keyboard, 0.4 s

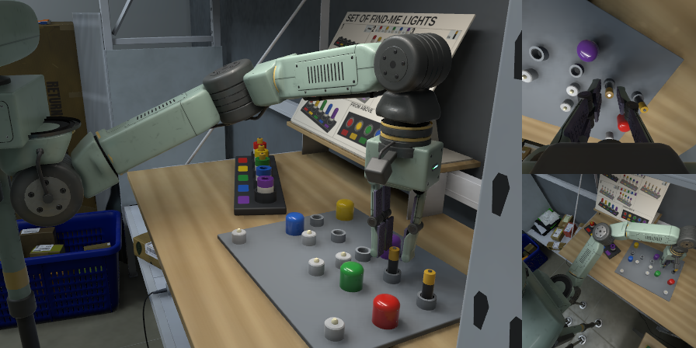R 183 312 600, 0 100 0, 77 0 -64, 26. Base. Camera 376, 0 33 94, 100 1 0

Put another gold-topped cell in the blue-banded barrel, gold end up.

> x18
